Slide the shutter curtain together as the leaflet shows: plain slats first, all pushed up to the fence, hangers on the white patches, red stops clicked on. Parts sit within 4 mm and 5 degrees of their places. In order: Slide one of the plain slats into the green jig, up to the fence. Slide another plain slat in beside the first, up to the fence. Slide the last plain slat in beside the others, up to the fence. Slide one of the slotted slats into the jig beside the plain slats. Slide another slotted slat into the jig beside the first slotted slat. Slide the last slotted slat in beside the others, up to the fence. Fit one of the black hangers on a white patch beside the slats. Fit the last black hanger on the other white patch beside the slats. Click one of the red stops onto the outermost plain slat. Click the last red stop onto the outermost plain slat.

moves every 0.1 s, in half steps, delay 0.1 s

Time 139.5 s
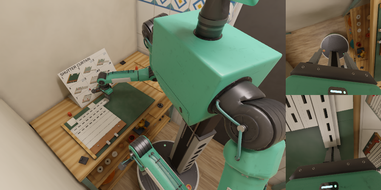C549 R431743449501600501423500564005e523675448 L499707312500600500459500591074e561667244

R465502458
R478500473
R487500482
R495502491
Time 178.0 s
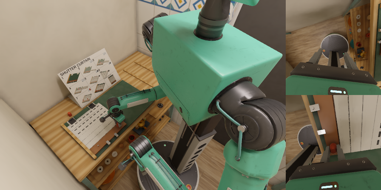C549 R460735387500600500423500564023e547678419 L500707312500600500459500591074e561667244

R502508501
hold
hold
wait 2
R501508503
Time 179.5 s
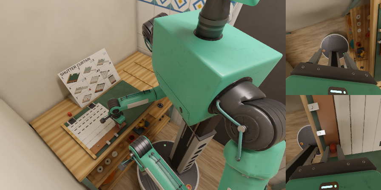C549 R460737386500600500423500564023e547678419 L500707312500600500459500591074e561667244

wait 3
R502508501
hold
R500502500
hold
hold
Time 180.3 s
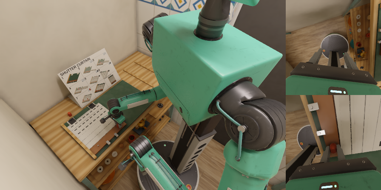C549 R460737386500600500423500564023e547678419 L500707312500600500459500591074e561667244

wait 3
R502504501
R502508501
R502514501
R502520501
R502524501
R502528501
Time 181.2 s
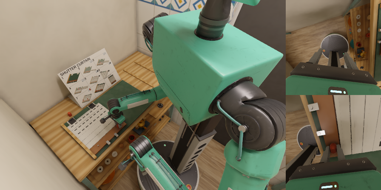C549 R460737386500600500423499564023e547678419 L500707312500600500459500591074e561667244

hold
hold
R502516501
R502506501
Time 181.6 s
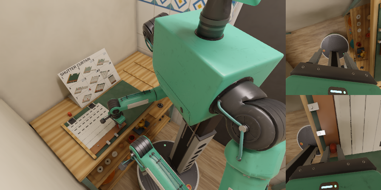C549 R460738386500600500423499564023e547678419 L500707312500600500459500591074e561667244

R502502501
R502500501
hold
hold
R502500501500500500521
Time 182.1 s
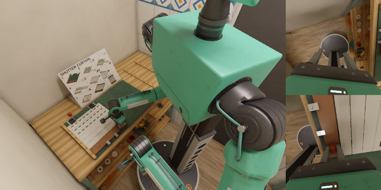C549 R460738386500600500423500564023e548678418 L500707312500600500459500591074e561667244

hold
hold
hold
R500498500
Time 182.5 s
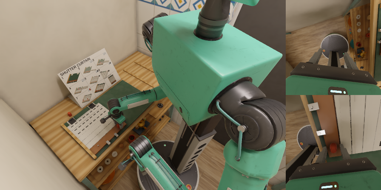C549 R461737386500600500423500564044e548678418 L500707312500600500459500591074e561667244

R502492501
R499482502
R496470503500498500500e494502508
R483460507500494500500e479506512
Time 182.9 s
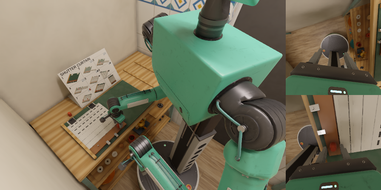C549 R460734387500600500423500564044e548678418 L500707312500600500459500591074e561667244

R464458514498490499500e460510514
R438464521498486499500e434514516
R413474526500480500500e409514522
R397482532500476500500e393510527
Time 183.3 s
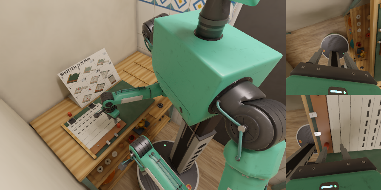C549 R450725390500600500418500557044e539680421 L500707312500600500459500591074e561667244

R389488534500472500500
R389494534500472500500
R389498534500472500500
R390504533500474500503
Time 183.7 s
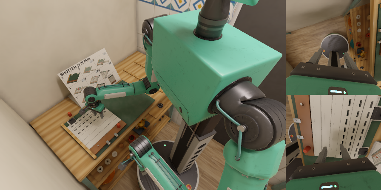C549 R425723397500600500408500539044e515681427 L499707312500600500459500591074e561667244

R387506533499474502500e395478524
R389510534499472502500
R389514534499472502500
R393518532499472502500
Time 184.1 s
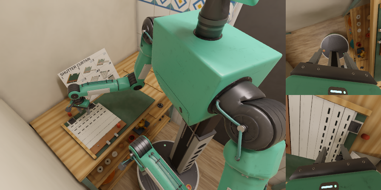C549 R400725404501600500402501518047e491676431 L499707312500600500459500591074e561667244

R393522532499474502500
R397524532499476502500
R411522527501478503500
R432518520501482503500
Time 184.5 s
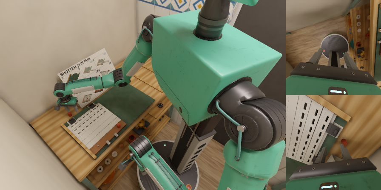C549 R377729411501600500400501499047e470667430 L499707312500600500459500591074e561667244

R456512512500488500500
R479508507500494500500
hold
hold
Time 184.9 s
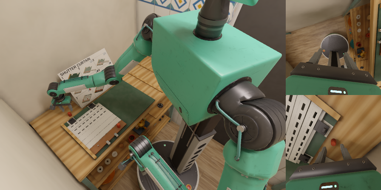C549 R368732414501600500400501491047e458660427 L499707312500600500459500591074e561667244

R503500499
hold
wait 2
R502500496
hold
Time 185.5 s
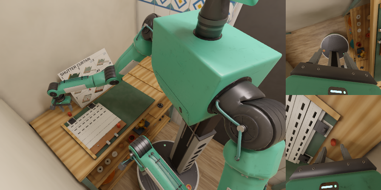C549 R368732414500600500400500491047e458660427 L499707312500600500459500591074e561667244

hold
hold
R502506501
R502512501
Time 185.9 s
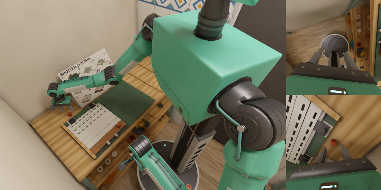C549 R368732413500600500400500491047e458660427 L499707312500600500459500591074e561667244

R503522499
R503530499500498500500
R501534498
R501532498
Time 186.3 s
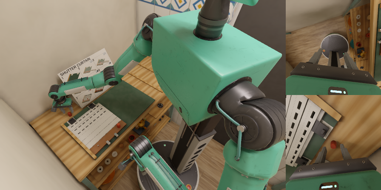C549 R368737413501600500400501491047e457660425 L499707312500600500459500591074e561667244

R503526499501500503500
R502520501
R502514501
R503506499
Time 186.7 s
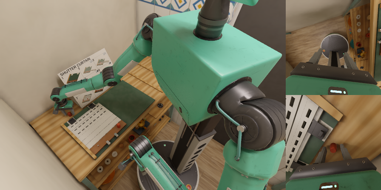C549 R367742413500600500400500491047e456659423 L499707312500600500459500591074e561667244

R503502499
hold
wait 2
R502500501500500500460
R502500501500500500460
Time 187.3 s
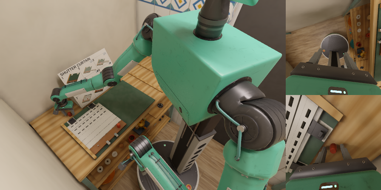C549 R368743413499600500400500491047e456659423 L499707312500600500459500591074e561667244

R502500501500500500460
R502500501500500500474
hold
hold
R503496499
